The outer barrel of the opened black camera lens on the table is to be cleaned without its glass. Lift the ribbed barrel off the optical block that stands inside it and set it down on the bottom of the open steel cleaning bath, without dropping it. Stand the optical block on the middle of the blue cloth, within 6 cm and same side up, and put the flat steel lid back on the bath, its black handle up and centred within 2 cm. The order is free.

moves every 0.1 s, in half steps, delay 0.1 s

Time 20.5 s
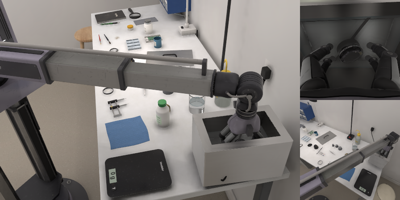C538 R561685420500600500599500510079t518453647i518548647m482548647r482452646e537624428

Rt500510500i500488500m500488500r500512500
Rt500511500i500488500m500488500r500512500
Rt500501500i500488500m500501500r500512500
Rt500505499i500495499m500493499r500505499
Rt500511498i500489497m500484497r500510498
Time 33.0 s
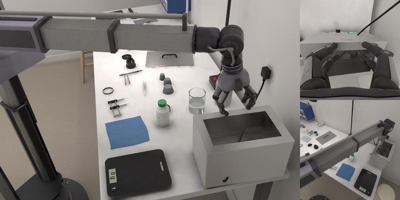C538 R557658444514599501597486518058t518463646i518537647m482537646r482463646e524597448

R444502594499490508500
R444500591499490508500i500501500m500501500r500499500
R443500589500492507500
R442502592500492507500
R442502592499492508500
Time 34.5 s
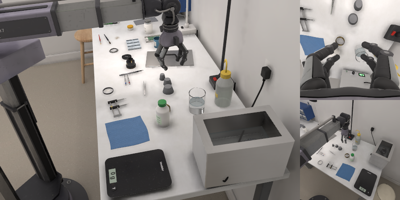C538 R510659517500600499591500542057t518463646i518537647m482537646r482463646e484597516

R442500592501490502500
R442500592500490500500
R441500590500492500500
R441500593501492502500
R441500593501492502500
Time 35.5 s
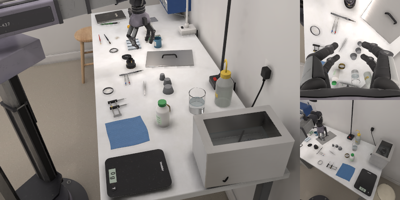C538 R476659570500600500582500557057t518463646i518537647m482537646r482463646e454597558

R443500589500492500500
R443500589501490502500
R447500584503492500500
R462500561503494500500
R478500538
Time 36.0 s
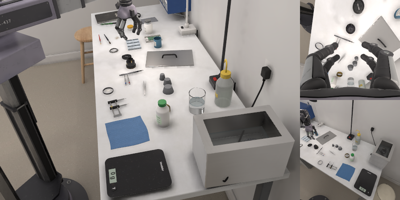C538 R462659592500600499578500563057t518463646i518537647m482537646r482463646e441597579

R490500517
R496500505
R500500500500500500500
hold
hold
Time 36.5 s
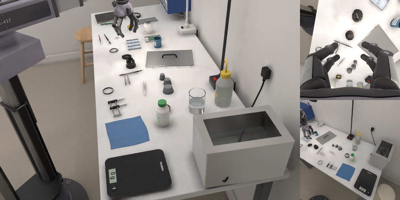C538 R458659599500600500576500564057t518463646i518537647m482537646r482463646e438597583

R500506500e500506500
R500518500e500518500
R500530500e500530500
R500540500e500538500
R500550500e500542500
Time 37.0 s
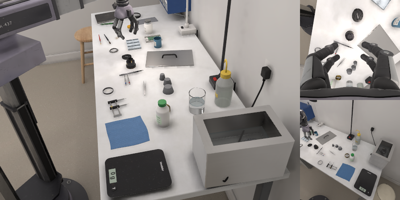C538 R458662599500600500576500564057t518463646i518537647m482537646r482463646e438601583

R500558500e500544500
R500556500e500544500
R500556500e500542500
R500556500e500544500
R500556500e500542500
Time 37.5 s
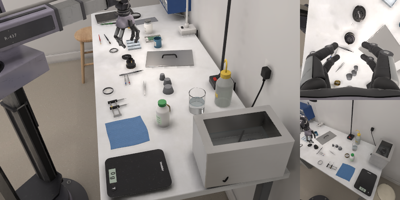C538 R458675599500600500576500564057t518463646i518537647m482537646r482463646e438613583

R500554500e500542500
R500558500e500544500
R500558500e500544500
R500556500e500542500
R500558500e500544500
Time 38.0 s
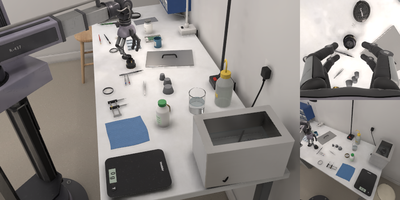C538 R458686599500600500576500564057t518463646i518537647m482537646r482463646e438626583

R500556500e500544500
R500556500e500544500
R500548500e500542500
R500538500e500538500
R500522500e500522500
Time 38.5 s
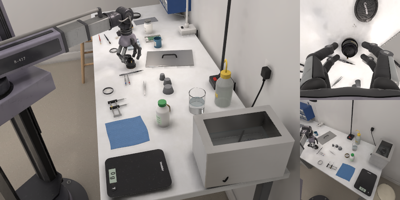C538 R458700599500600500576500564057t518463646i518537647m482537646r482463646e438638583

hold
hold
Rt500501500i500498500m500498500r500502500
Rt500507500i500493500m500493500r500507500
Rt500512500i500488500m500488500r500512500
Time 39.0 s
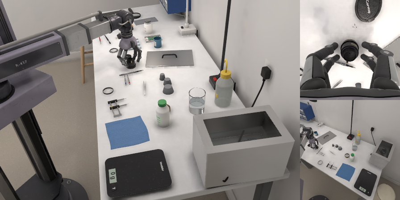C538 R458702599500600500576500564057t518464646i518537647m482537646r482463646e438641583

Rt500512500i500488500m500488500r500512500
Rt500512500i500488500m500488500r500512500
Rt500511500i500488500m500488500r500512500
Rt500501499i500498499m500498499r500502499
Rt500504497i500491496m500490496r500509496
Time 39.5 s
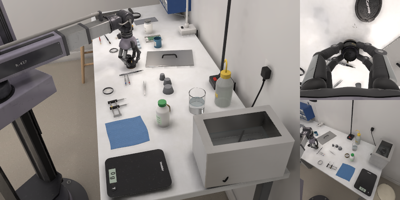C538 R458702599500600500576500564028t518478647i518523647m482524647r482477647e438641583

Rt500509495i500484493m500482493r500516493
Rt500509497i500487495m500485495r500514495
Rt500507498i500490497m500488496r500513496
hold
Rm500488496
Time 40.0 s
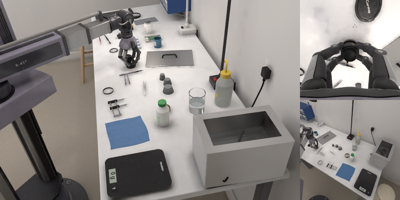C538 R458702599500600500576500564026t519479646i518521646m482523646r482477646e438641583

hold
hold
R500498500
R500486500e500486500
R500468500e500470500
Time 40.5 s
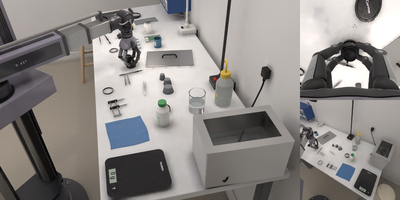C538 R458702599500600500576500564027t519479646i518521646m482523646r482477646e438641583

R500454500e500458500
R500452500t500508497i500488496m500486495r500515495e500456500
R500458500t500510497i500486495m500484494r500517494e500460500
R500474500t500511496i500484494m500482493r500519493e500474500
hold
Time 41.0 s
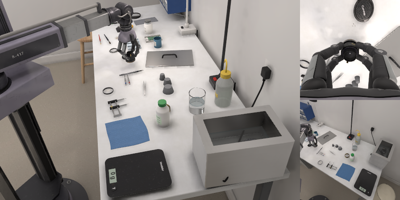C538 R458692599500600500576500564026t519479645i518521646m482523646r482477646e438630583

R500500500m500482494
hold
hold
R501500480500498500500
R501500456500496500500
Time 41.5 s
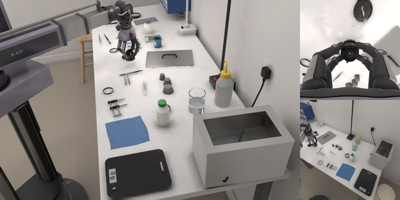C538 R458691599500600500576500564025t519479645i518521645m482522646r482477646e438629583

R500500424500494500500
R501500404500492500500
R502500391500490500500
R502500391500490500500
R503500393498492501500
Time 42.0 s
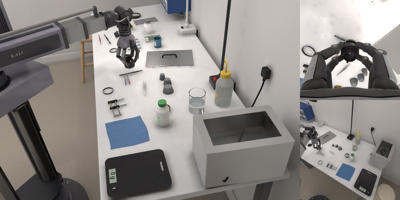C538 R458691578500600501572500569025t519479645i518521645m482522646r482477646e437629564

R503500393497492500500
R502500391499490498500
R501500394500490500500
R502500391500490500500
R503500393497492500500
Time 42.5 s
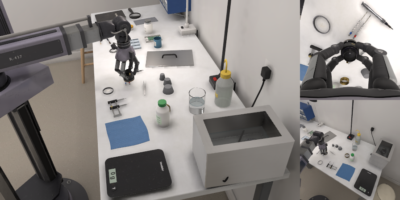C538 R459691548500600501566500575025t519479645i518521645m482522646r482477646e436629537

R503500393497492500500
R502500391500490500500t499510497i501484495m501482494r501519493
R502500391500490500500i501484495m501482494r501519493
R502500391497492500500i501484495m501482494r501519493
R502500391497492500500i501485495m501482494r501519494
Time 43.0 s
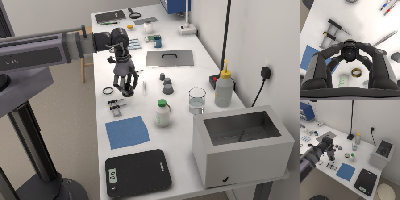C538 R460691518500600501559499581025t519479645i518521646m482522646r482477646e435629513

R503500393497490500500i501485495m501482494r501519494
R503500393500490500500i501485495m501482494r501519494
R503500393500492500500i501485495m501482494r501519493
R501500394497492500500i502485495m501482494r501519493
R502500403497492500500i502485495m502482494r502519493
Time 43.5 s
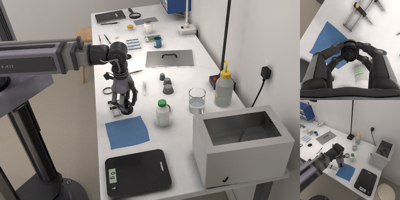C538 R460691491500600501552499585025t519479646i518521646m482522646r482477646e435629488

R501500428498494501500i502485495m502482494r502519493
R502500454498496501500i502485495m502482494r502519493
R502500482i502485495m502482494r502519493
Ri502485495m502482494r502519493
Ri502485495m502482494r502519493
